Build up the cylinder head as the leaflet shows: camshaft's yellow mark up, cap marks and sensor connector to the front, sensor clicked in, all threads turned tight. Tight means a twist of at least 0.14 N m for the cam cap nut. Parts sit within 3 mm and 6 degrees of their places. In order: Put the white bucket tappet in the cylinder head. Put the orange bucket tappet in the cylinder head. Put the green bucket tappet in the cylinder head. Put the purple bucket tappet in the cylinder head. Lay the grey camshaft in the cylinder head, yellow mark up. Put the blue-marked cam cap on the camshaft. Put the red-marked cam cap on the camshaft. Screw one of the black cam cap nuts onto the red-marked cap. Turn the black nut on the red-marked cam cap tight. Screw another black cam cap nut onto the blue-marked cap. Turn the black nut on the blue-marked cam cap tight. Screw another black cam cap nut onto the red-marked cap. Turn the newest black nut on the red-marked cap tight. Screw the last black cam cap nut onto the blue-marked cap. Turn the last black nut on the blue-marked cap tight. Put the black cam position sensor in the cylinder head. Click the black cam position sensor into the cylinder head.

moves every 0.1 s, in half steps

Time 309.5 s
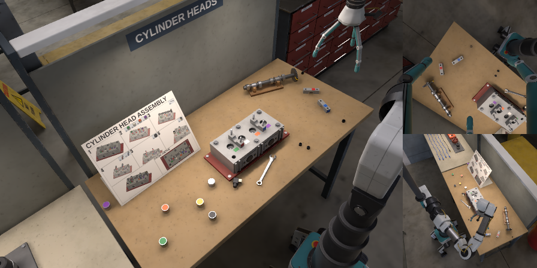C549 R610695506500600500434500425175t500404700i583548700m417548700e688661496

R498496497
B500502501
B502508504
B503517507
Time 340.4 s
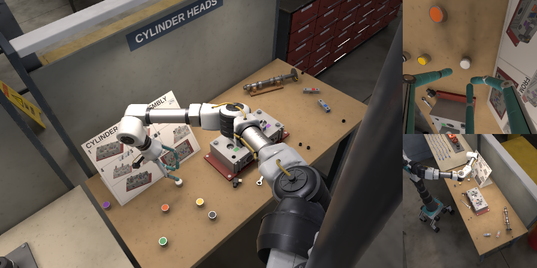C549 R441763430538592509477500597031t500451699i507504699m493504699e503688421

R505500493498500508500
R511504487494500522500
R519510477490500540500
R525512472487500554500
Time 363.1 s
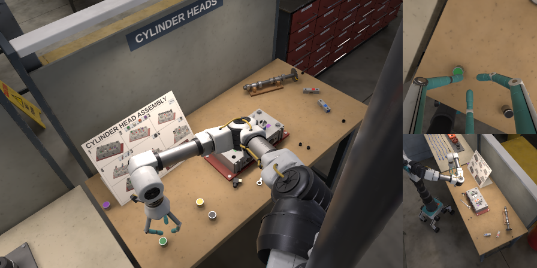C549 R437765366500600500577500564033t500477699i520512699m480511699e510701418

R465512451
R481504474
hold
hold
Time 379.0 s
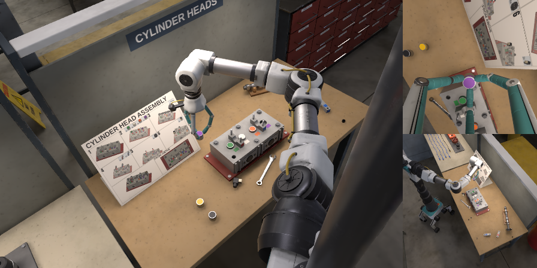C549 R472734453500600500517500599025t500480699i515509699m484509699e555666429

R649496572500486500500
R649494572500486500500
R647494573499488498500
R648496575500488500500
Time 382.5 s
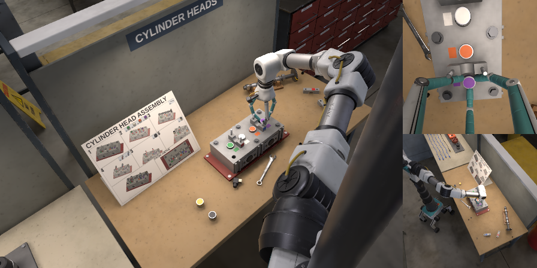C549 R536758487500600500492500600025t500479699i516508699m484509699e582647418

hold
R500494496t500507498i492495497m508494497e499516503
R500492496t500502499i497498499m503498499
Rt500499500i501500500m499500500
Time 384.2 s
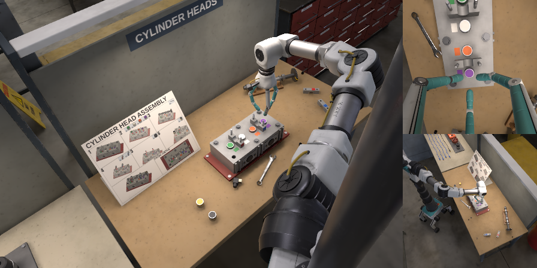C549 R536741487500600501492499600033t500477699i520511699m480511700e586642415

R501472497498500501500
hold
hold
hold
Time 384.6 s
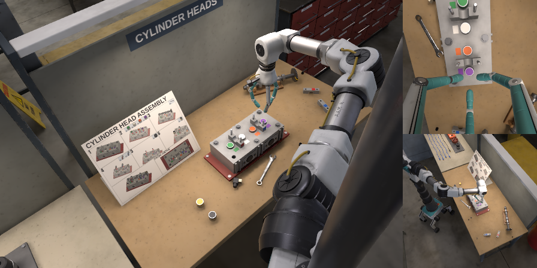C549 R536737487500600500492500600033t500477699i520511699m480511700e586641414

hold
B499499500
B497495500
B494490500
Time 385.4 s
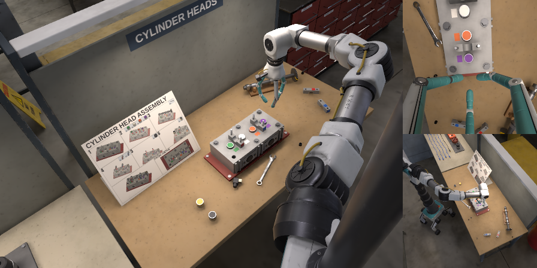C549 R546738495500600500492500600033t500477699i520511699m480511700e594642422

R501498497 B479465500
B476461500
B474457500
B472453500
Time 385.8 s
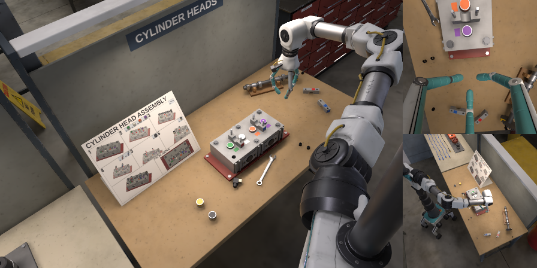C549 R562738507500600500492500600033t500477699i520511699m480511700e610642434

B470450499
B468447499
B467445500
B466443500
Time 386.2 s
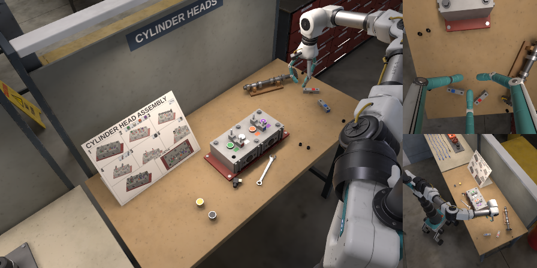C549 R584738524500600500492500600033t500477699i520511699m480511700e631642450

B465441500
B464440500
R501496497 B464440500
B464440500
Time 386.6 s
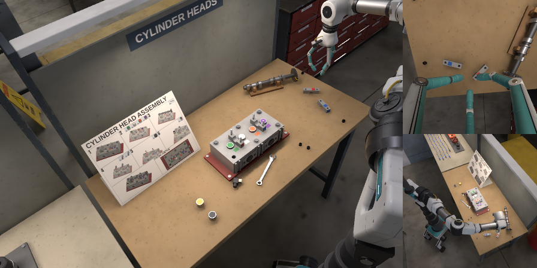C549 R609738543500600500492500600033t500477699i520511699m480511700e656642469

B464440500
B464440499
B465441499
B467443500
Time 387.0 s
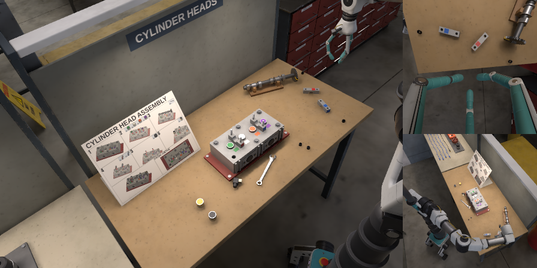C549 R633738562500600500492500600033t500477699i520511699m480511700e680641487

B468446500
B469449500
B471451500
B473454500
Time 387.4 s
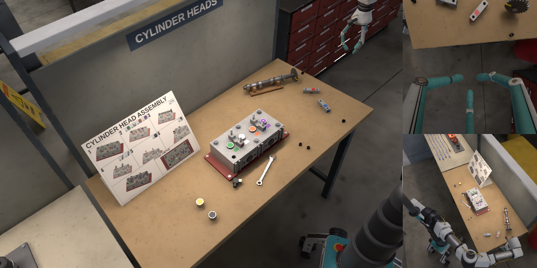C549 R653737578500600500492500600033t500477699i520511699m480511700e701641503

B475459500
B478463500
B480467499
B483471499
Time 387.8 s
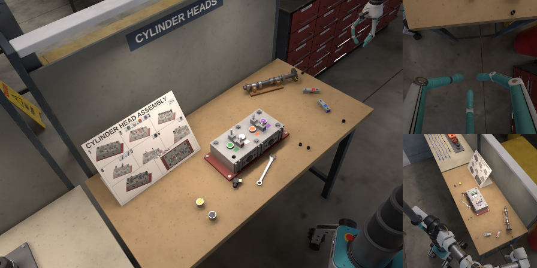C549 R668738589500600500492500600033t500477699i520511699m480511700e717641515

B486477500
B489482500
B492487500
B495492500
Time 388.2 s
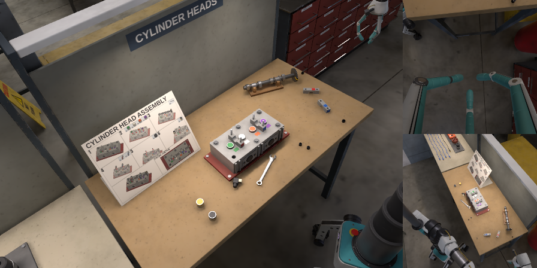C549 R675738594499600500492500600033t500477699i520511699m480511700e725641521

hold
hold
R497496495
R489500493503500501500
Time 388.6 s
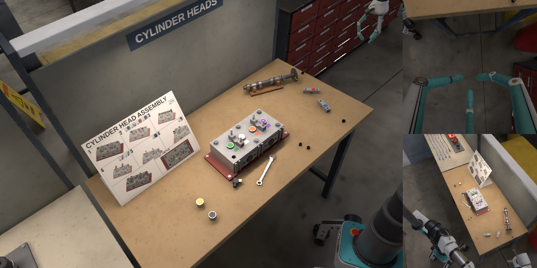C549 R675737594500600500492500600033t500477699i520511699m480511700e726641521

R476506491505500502500
R450512480511500503500
R423518470516498505500
R395524456524498505500
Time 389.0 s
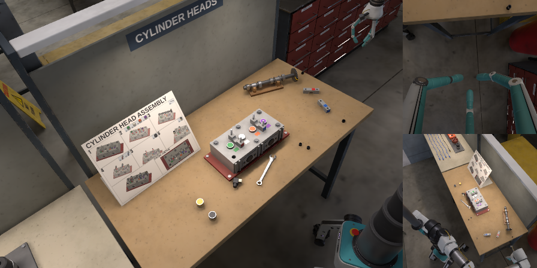C549 R665740591498600507492493599033t500477699i520511699m480511700e725641522

R372530449529498507500
R357534443530498508500
R354534441531498510500
R352534442531498510500
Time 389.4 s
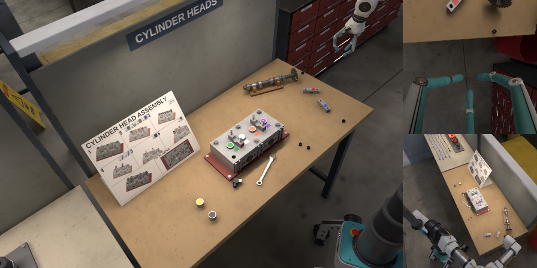C549 R641746583494597525491474596033t500477699i520511699m480511700e721643525

R354534441533498509500
R352536442533498509500
R354536441533498509500
R355536442533498509500
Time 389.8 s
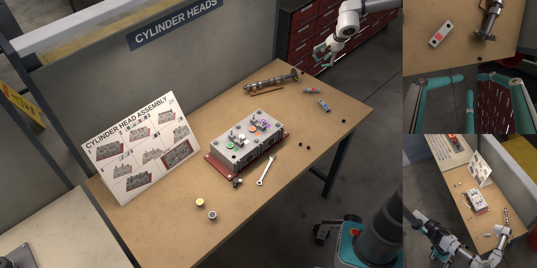C549 R615753575489590543492456589033t500477699i520511699m480511700e709655532

R355536442533498509500
R353536443534498511500e383612521
R353536443534498511500e375606511
R355534442534498511500
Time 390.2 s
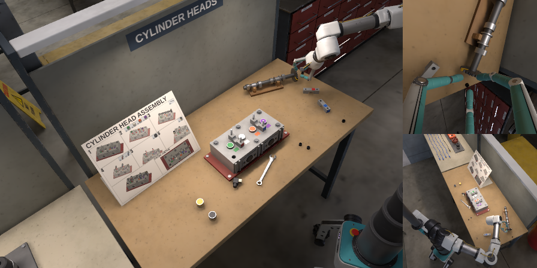C549 R589759566483579559494440579033t500477699i520511699m480511700e689675536

R357534443533498509500
R372530449530498508500
R393526457525498507500
R424518467519500505500
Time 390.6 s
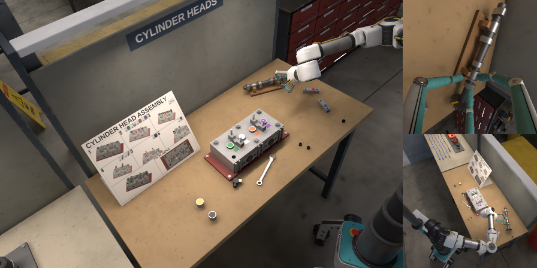C549 R566764559479568571496427568033t500477699i520511699m480511700e667691533

R450512478514500504500
R474504487
R492500493
hold
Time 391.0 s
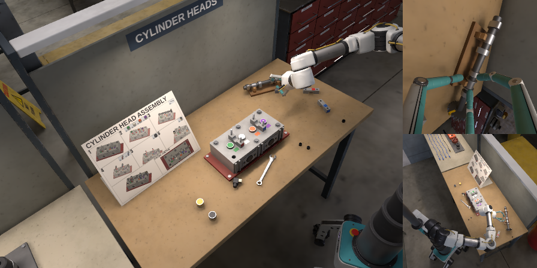C549 R562765557479564574497424565033t500477699i520511699m480511700e660695531

hold
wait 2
R504498500
hold
hold
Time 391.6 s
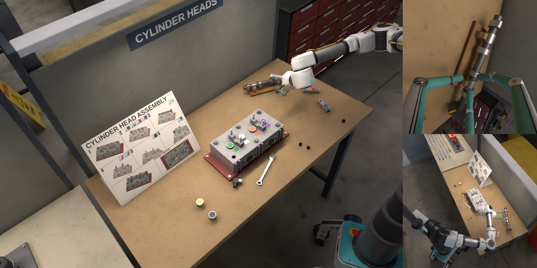C549 R562765558479564574497424565033t500477699i520511699m480511700e660695531

hold
R501498497
hold
Rt500505500i513508500m487507500
Ri516510501m479513503
Ri516510500m478513502
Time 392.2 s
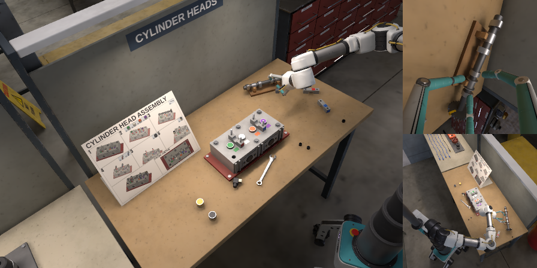C549 R562765558479564574497424565054t500482699i534520700m463521702e660695531

Ri510505500m478513501
Rm477513499
Ri502501500m478513498
Rm483510498
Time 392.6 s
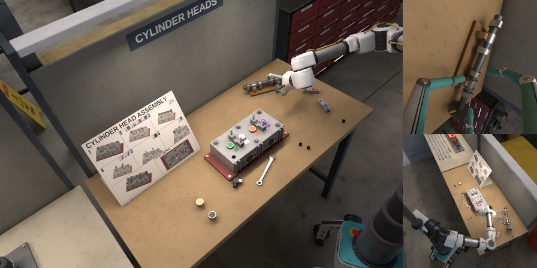C549 R562765558479564574497424565081t500482699i541523700m435538701e660695531

Rm489506499
Rm494503499
hold
hold
R501502506
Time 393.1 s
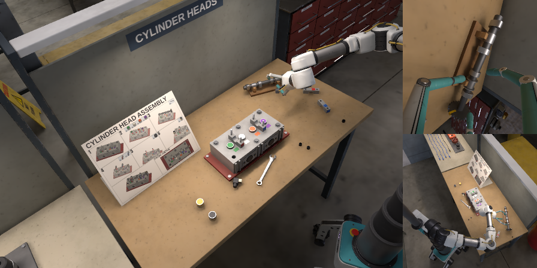C549 R562765558479564574497424565087t500482699i541523700m426542700e660695531

R502510515498500501500
R500520528
R498524533
R495526532
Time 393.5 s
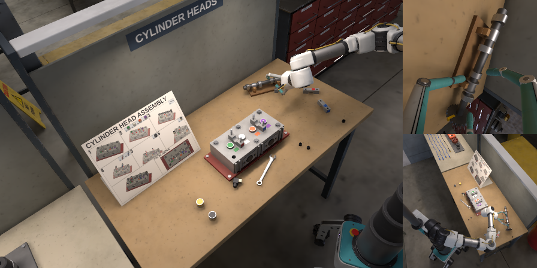C549 R562769563479565573497425566087t500482699i541523700m426542700e661695531

R493524529
R493520525
R495516519
R497510511
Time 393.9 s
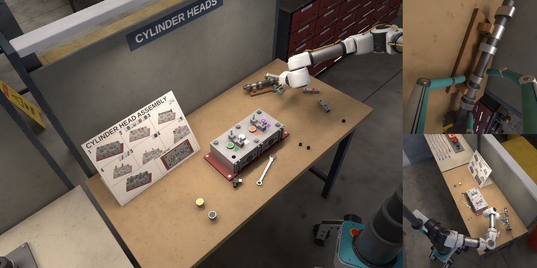C549 R560773567479565573497425566087t500482699i541523700m426542700e660696531

hold
hold
hold
Rt500511501i488493500m509495501
Rt500513499i484491500m511494501
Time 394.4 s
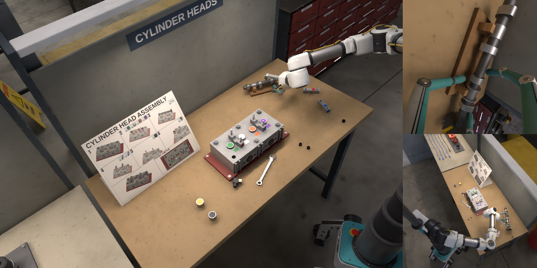C549 R560774568478565573497425566081t500485699i538522700m429541700e660697530

Rt500513498i485492499m511494500
Rt500510497i484489498m509495499
Rt500512496i484487497m507496499
Rt500515495m506496499
Rt500518495m509494500
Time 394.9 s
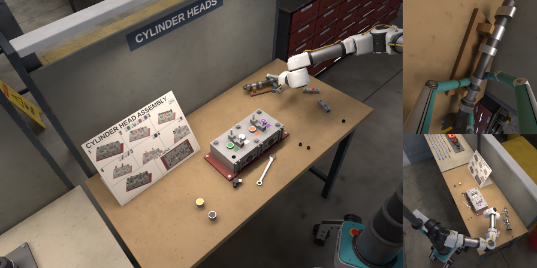C549 R560774568478565573497425566059t500497699i529520701m441535699e660697530

Rt500518494m512491500
R503496498500500500500t500519493m515489501
hold
hold
R503492501488500495500
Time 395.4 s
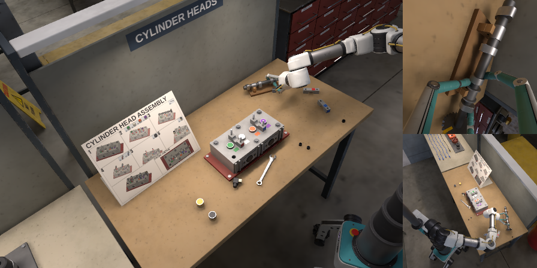C549 R560774568478565573497425566058t500497699i529520701m441535699e660696530

R504490502474500491500
R503486505461500488500
R501484506453502485500
R501482506444502483500
